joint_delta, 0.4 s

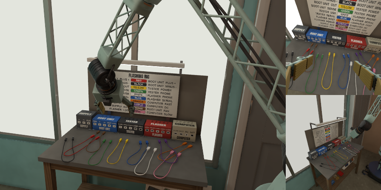R joints 20 35 112 108 -41 -52, 698 -469 283, 2 -67 -74, -100 -4 1, 140. Torso joints 149. Camera 386 554 694, 16 -94 -28, -98 -18 4

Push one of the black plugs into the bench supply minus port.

R511564419493540447443
